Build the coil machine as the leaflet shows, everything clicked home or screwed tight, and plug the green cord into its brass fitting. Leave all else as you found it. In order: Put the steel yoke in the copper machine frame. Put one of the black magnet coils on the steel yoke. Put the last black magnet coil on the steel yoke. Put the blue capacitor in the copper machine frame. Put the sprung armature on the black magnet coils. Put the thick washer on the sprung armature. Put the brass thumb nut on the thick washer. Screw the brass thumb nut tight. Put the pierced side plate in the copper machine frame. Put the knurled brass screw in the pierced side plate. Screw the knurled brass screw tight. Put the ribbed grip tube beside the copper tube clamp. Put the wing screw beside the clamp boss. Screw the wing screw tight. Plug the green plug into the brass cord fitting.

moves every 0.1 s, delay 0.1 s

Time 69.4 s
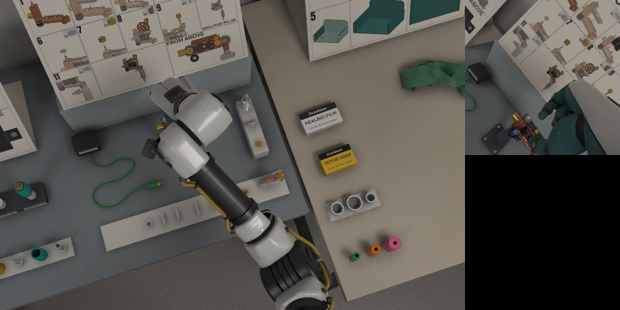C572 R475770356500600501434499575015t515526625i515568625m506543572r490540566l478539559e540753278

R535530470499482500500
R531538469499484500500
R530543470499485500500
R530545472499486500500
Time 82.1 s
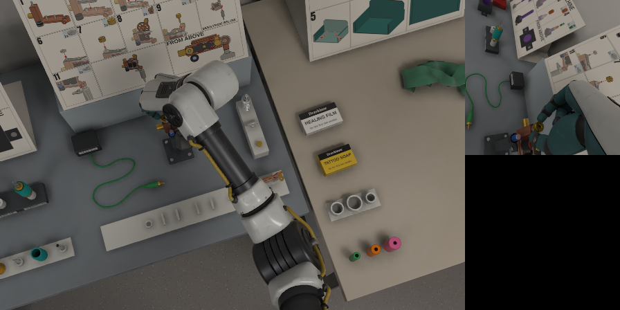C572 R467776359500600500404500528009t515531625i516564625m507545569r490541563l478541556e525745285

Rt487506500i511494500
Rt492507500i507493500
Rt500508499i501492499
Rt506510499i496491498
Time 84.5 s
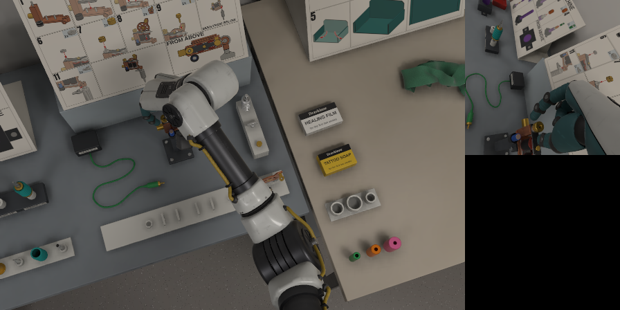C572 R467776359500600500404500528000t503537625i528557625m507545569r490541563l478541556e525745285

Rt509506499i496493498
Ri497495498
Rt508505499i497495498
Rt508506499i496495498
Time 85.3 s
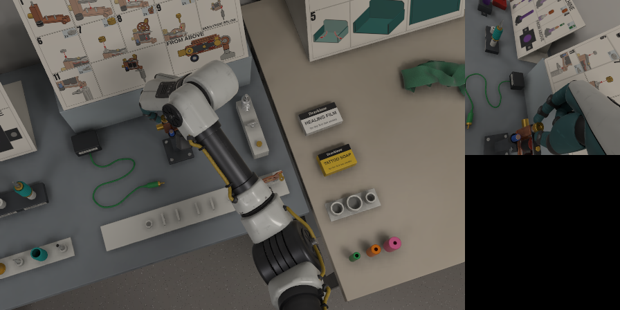C572 R466776359500600500404500528002t510535625i519558625m507545569r490541563l478541556e525745285

hold
Rt503500500i498501500
Rt502497500i499504500
Rt502496500i499505500
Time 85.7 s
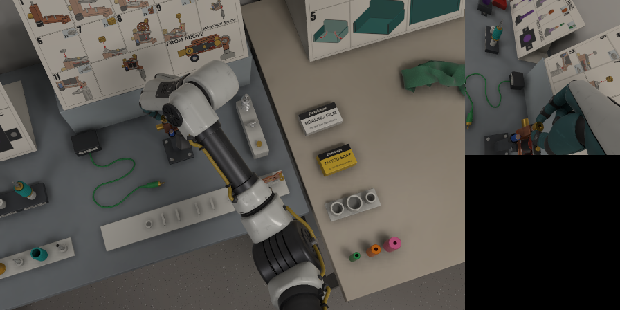C572 R467776359500600500404500528005t515533625i516560625m507545569r490541563l478541556e525745285

Rt499497500i502503500
Rt493499500i506501500
Rt488503500i510497500
Rt488506500i511494500
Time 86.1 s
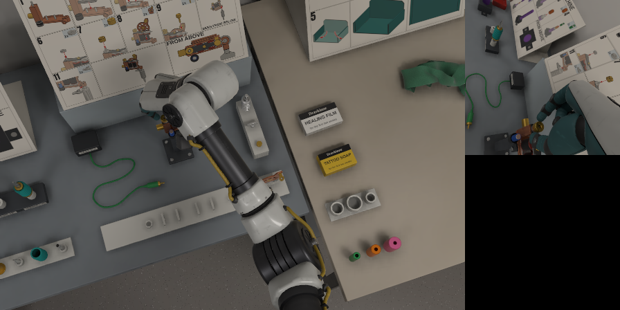C572 R467776359500600500404500528009t511530625i520563625m507545569r490541563l478541556e525745285

Rt494507499i506494499
Rt501508499i500492499
Rt507510499i495490498
Rt508509499i495490498
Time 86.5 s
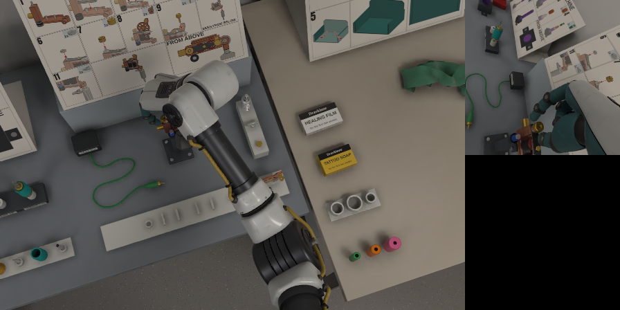C572 R467776359500600500404500528000t504538624i527555625m507545569r490541563l478541556e525745285

Rt508505499i496495498
Rt509505499
R500499499i497495497
Rt509506498i496494497
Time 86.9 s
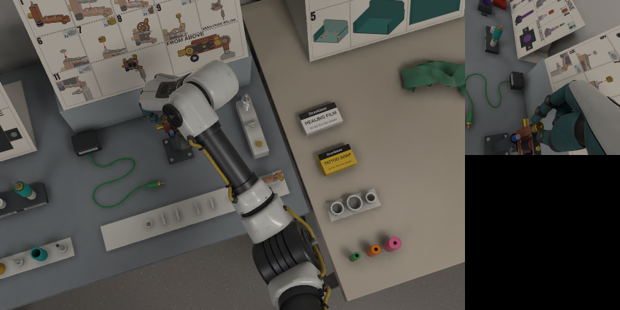C572 R467776359500600500404500528000t507538625i523556625m507545569r490541563l478541556e525745285

Rt509507497i496494497
Rt509508497i496493497
Rt509509497i497492497
hold
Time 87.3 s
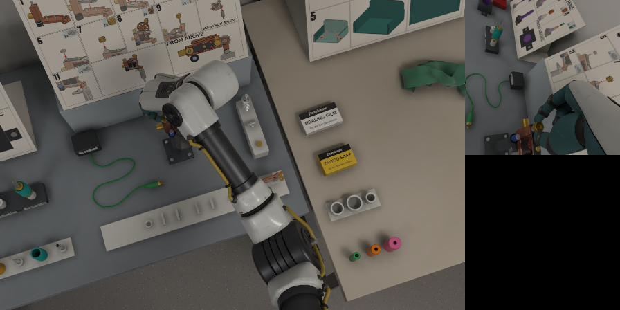C572 R466776359500600500404500528002t511535625i519558625m507545569r490541563l478541556e525745285

hold
Rt502499499i498503500
Rt502496499i499505500
Rt500496500i499505500
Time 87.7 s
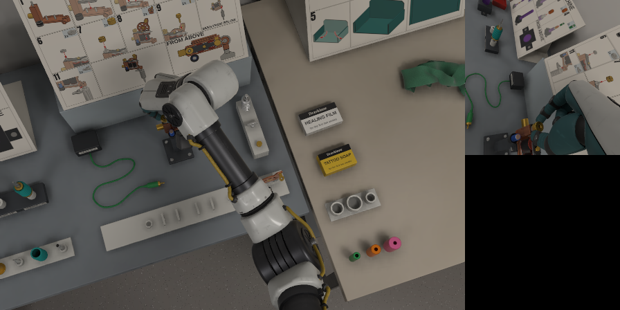C572 R467776359500600500404500528005t515533624i516560625m507545569r490541563l478541556e525745285

Rt496498500i504503500
Rt490501500i509499500
Rt488505500i511495500
Rt491507500i508493500
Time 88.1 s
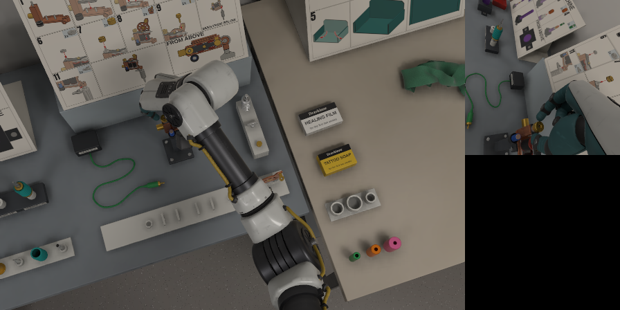C572 R467776359500600500404500528008t509531624i522563625m507545569r490541563l478541556e525745285

Rt498508500i502493499
Rt505509499i497491498
Rt508510499i495490498
Rt509505500i496494499
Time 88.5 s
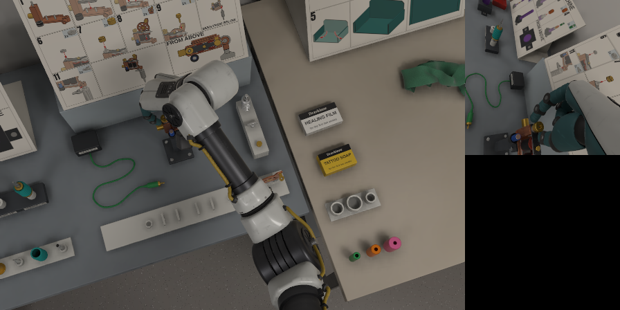C572 R467776359500600500404500528000t505539624i526555625m507545569r490541563l478541556e525745285

Rt508505499
Ri497495497
Rt508506498i496494497
Rt509507498i496494497
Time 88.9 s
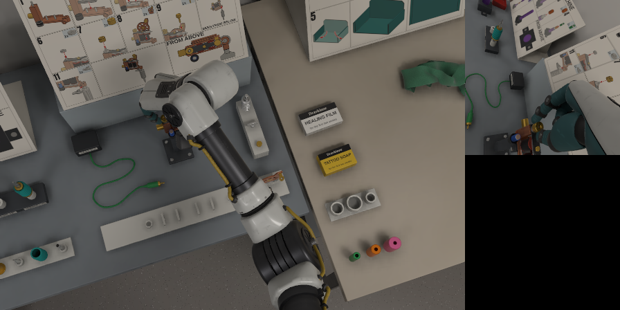C572 R466776359500600500404500528000t507538625i523556626m507545569r490541563l478541556e525745285

Rt510507497i496493497
Ri496492497
Rt508509497
Rt507510497
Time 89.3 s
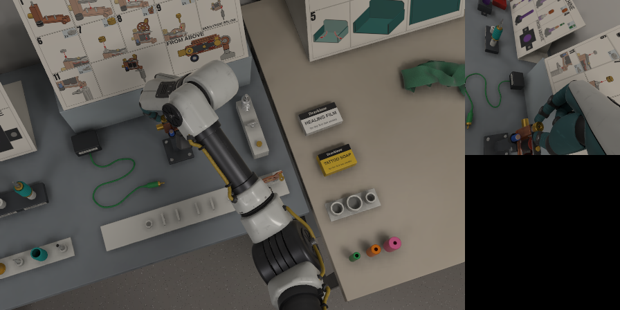C572 R466776359500600500404500528003t512534625i517559626m507545569r490541563l478541556e525745285

Rt503500500i499501500
Rt502497500i499504500
Rt501496500i499505500
Rt498497499i502503499
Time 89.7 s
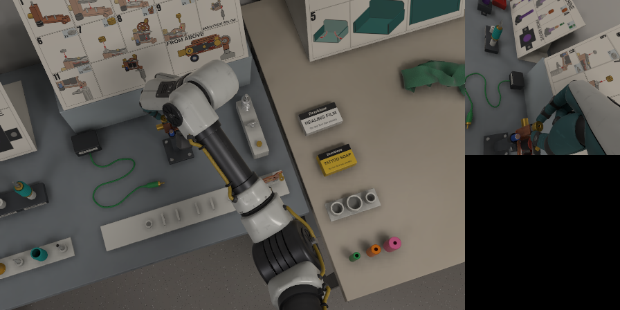C572 R467776359500600500404500528006t515532625i515561626m507545570r490541563l478541556e525745285

Rt492500500i507501500
Rt488504500i511497500
Rt489506500i511495500
Rt495507499i505493499
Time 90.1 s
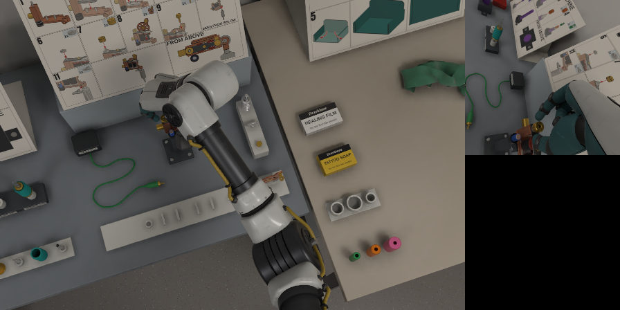C572 R467776359500600500404500528006t506532625i524562626m507545569r490541563l478541556e525745285

Rt503508499i499492498
Rt508510499i495490498
Rt509506500i495493499
Rt508505500
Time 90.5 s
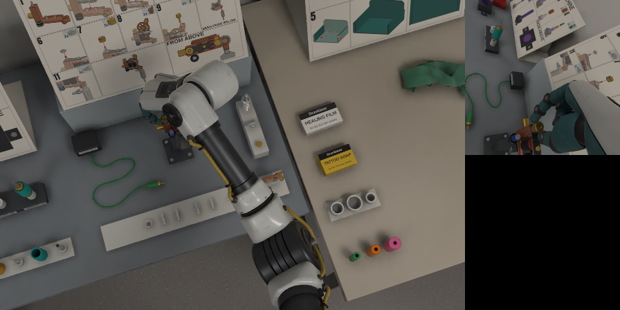C572 R467776359500600500404500528000t505539624i525555625m507545569r490541563l478541556e525745285

Rt508505499
Rt508506498i497494497
Rt509506498i496494497
Rt509507498i495494497
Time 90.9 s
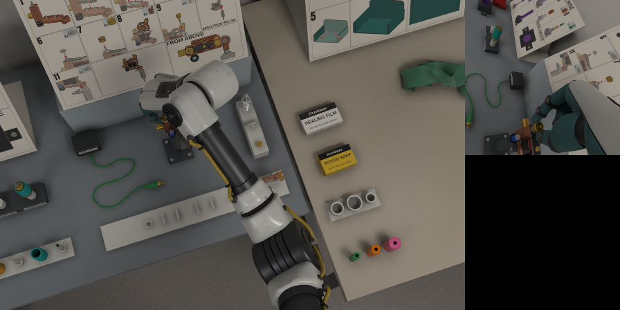C572 R466776359500600500404500528000t507537624i523556626m507545569r490541563l478541556e525745285

Rt510508497i496493497
Ri497492497
Rt508510497
Rt504500500i499500500
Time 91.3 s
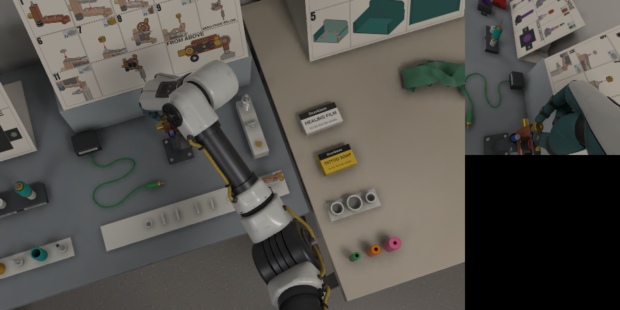C572 R467776359500600500404500528003t513535624i517559626m507545569r490541563l478541556e525745285

Rt503497500i499503500
Rt502495500i499505500
Rt500497499i500504499
Rt494499500i505502500
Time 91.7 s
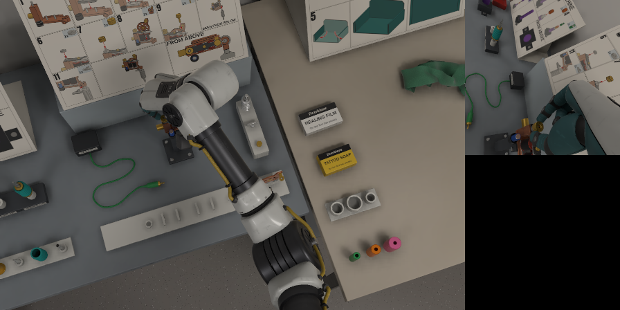C572 R467776359500600500404500528008t516531625i515563626m507545570r490541563l478541556e525745285

Rt489503500i510498500
Rt488506500i512495500
Rt492507500i507493500
Rt500508499i501492499
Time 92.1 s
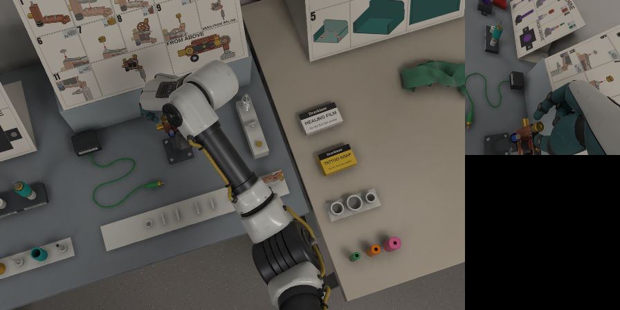C572 R467776359500600500404500528004t504534625i527560625m507545569r490541563l478541556e525745285

Rt506509499i496490498
Rt509510498i495490497
Rt509505499i496494498
hold
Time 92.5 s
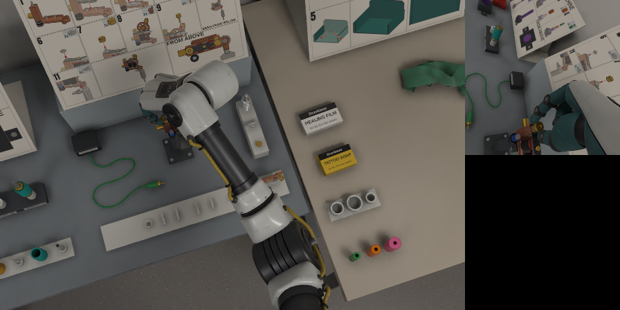C572 R467776359500600500404500528000t505539624i525555625m507545569r490541563l478541556e525745285

Rt508505499i496494498
Rt509506498i496494497
Ri495494497
Rt510508498
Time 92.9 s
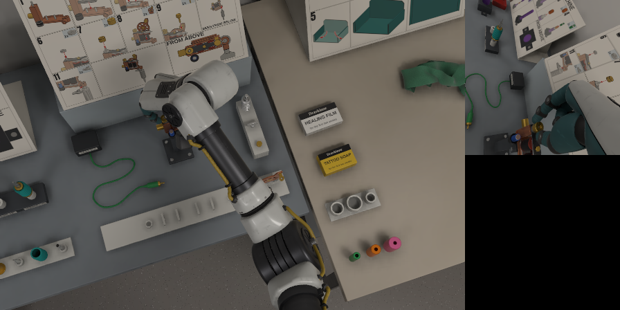C572 R466776359500600500404500528000t508536624i522557626m507545569r490541563l478541556e525745285

Rt510509497i497492497
Ri498491497
hold
Rt502499500i498502500
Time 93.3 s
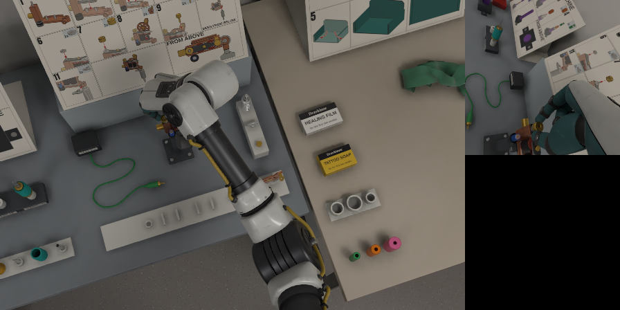C572 R467776359500600500404500528003t514535625i516559626m507545569r490541563l478541556e525745285

Rt501496500i499505500
Rt501496500
Rt497497500i503503500
Rt491500500i508499500
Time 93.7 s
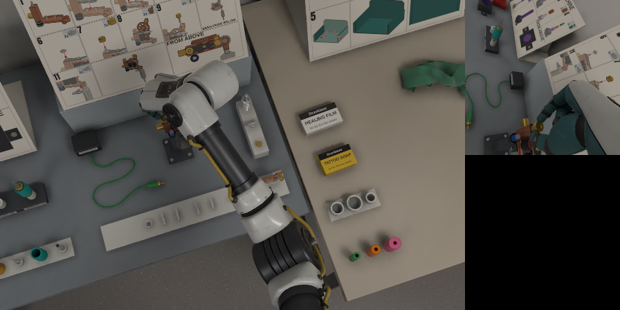C572 R467776359500600500404500528009t515531625i515563626m507545570r490541563l478541556e525745285

Rt487504500i511496500
Rt489506500i510494500
Rt497508499i504493499
Rt504510499i498491498
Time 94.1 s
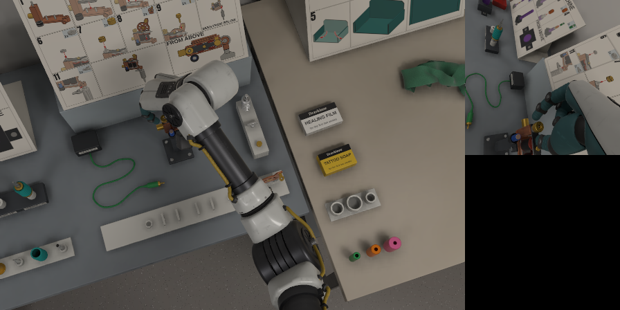C572 R466776359500600500404500528003t502534625i528559626m507545569r490541563l478541556e525745285

Rt509510498i495490497
Rt509506499i495494498
hold
Rt508505499
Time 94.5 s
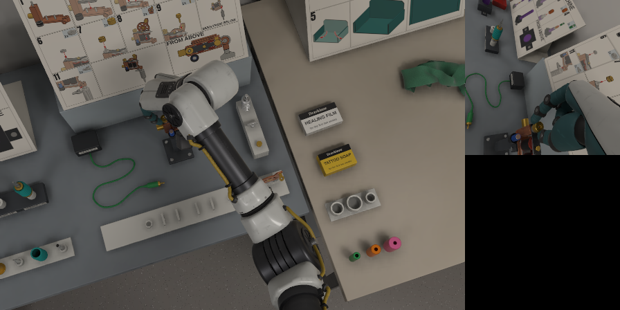C572 R466776359500600500404500528000t506539624i524555625m507545569r490541563l478541556e525745285

Rt508506498i497494497
Rt509507498i496494497
Rt509507498
Rt509508497i496493497
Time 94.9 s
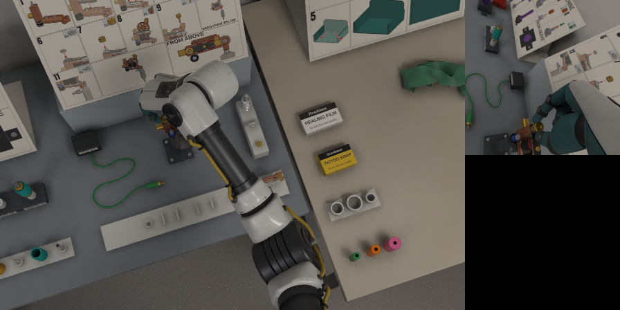C572 R466776359500600500404500528000t509536625i521558625m507545569r490541563l478541556e525745285

Rt508509497i497492497
Rt507510497
Rt503500500i498501500
Rt502497500i499504500
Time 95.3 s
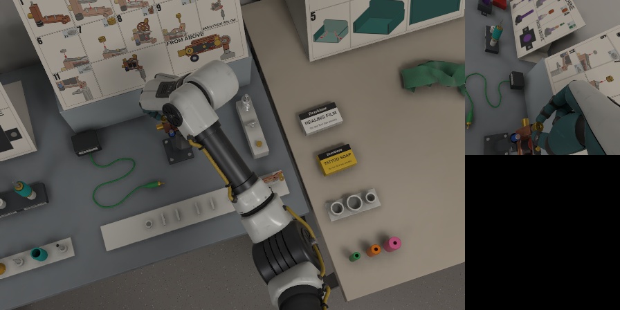C572 R467776359500600500404500528003t514534625i516559625m507545569r490541563l478541556e525745285

Rt502496499i499505500
Rt499497500i501503500
Rt493499500i506501500
Rt489503500i511497500
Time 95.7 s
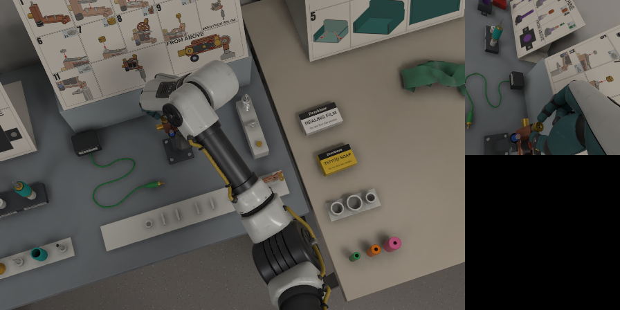C572 R467776359500600500404500528009t515530624i516563625m507545569r490541563l478541556e525745285

Rt488506500i511495500
Rt494507500i506494500
Rt501508499i500492499
Rt507510499i495490498
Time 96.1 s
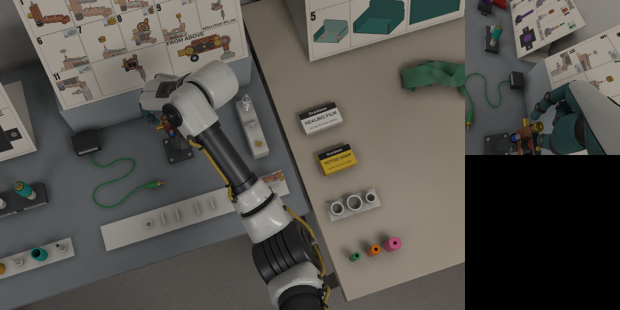C572 R466776359500600500404500528001t503536625i528558625m507545569r490541563l478541556e525745285

Rt508509498i495490497
Rt508505499i496494498
Rt508505499i497495498
Rt509505499i497495498
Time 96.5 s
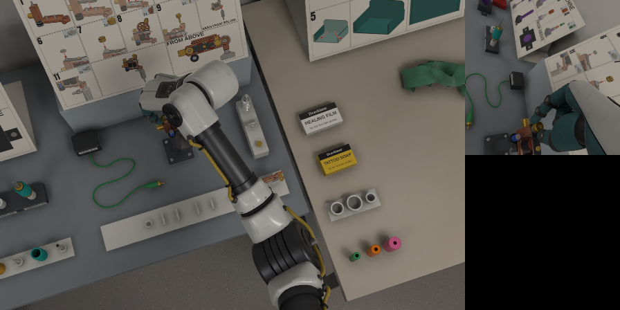C572 R466776359500600500404500528000t506539624i524555625m507545569r490541563l478541556e525745285

Rt509506498i496494497
Rt509507498i496494497
Rt509508497i496493496
Rt509509497i497492497
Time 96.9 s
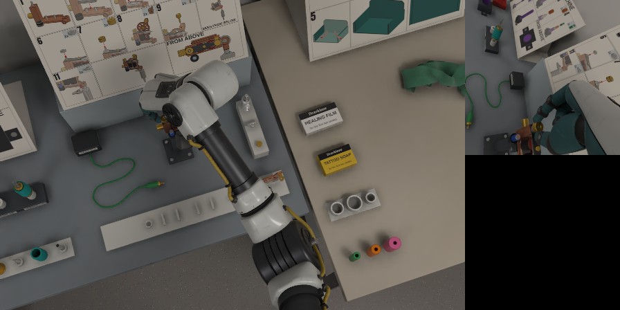C572 R466776359500600500404500528001t510536625i520558626m507545569r490541563l478541556e525745285

hold
hold
Rt503498500i499502500
Rt502495500i499505500
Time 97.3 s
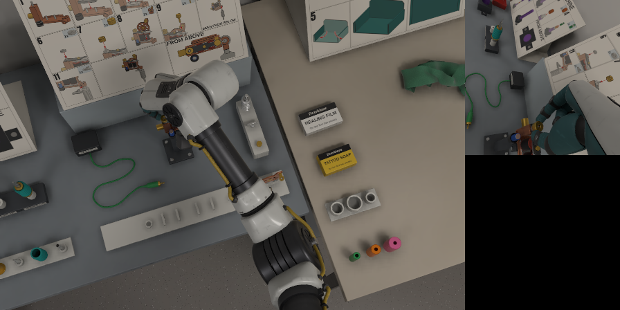C572 R467776359500600500404500528003t514535625i516560626m507545569r490541563l478541556e525745285

R500498497t500496500
Rt496498500i504502500
Rt490502500i509498500
Rt488505500i511495500
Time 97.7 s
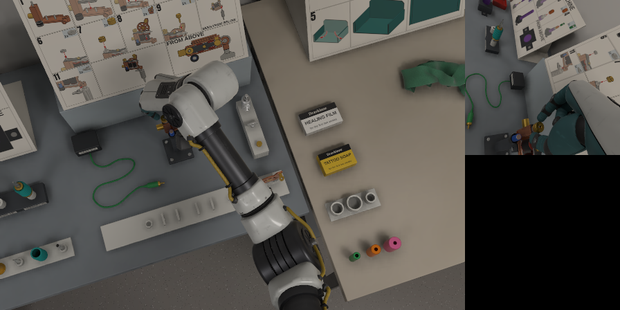C572 R466776359500600500404500528009t513530625i518564626m507545569r490541563l478541556e525745285

Rt491507499i508494499
Rt498508499i502493499
Rt505509499i497491498
Rt508510499i495490498
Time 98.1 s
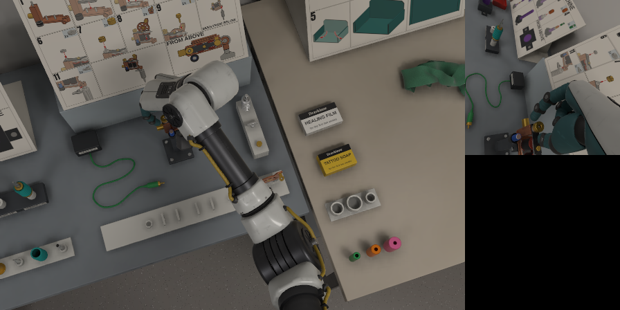C572 R467776359500600500404500528000t503538624i527556625m507545569r490541563l478541556e525745285

Rt509505500i496494499
hold
Rt508505499i496495497
Rt508506498
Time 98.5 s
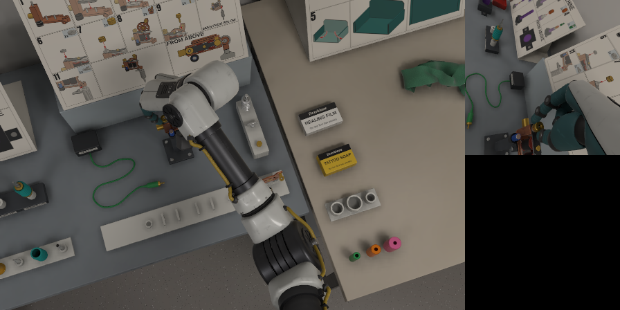C572 R467776359500600500404500528000t506538625i524556626m507545569r490541563l478541556e525745285

Rt509506498i496494497
Rt509507497i496493497
Rt509508497i496492497
Rt508509497
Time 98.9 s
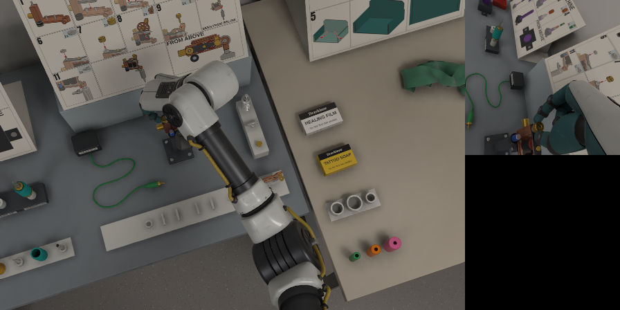C572 R466776359500600500404500528002t510535625i519558626m507545569r490541563l478541556e525745285

Rt507510497i499491497
Rt504500500i499501500
Rt503496500i499504500
Rt502496500i500505500
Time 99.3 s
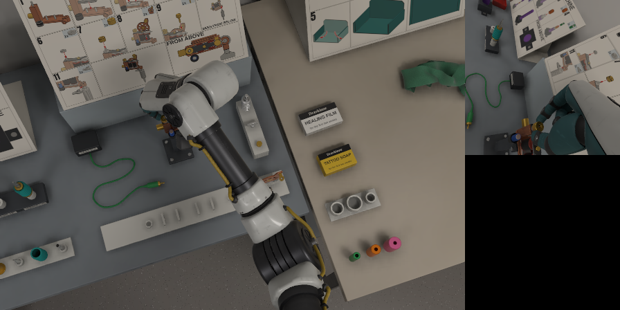C572 R467776359500600500404500528005t515534625i516560626m507545569r490541563l478541556e525745285

Rt497497500i502503500
Rt492500500i507500500
Rt488504500i511496500
Rt489506500i510494500
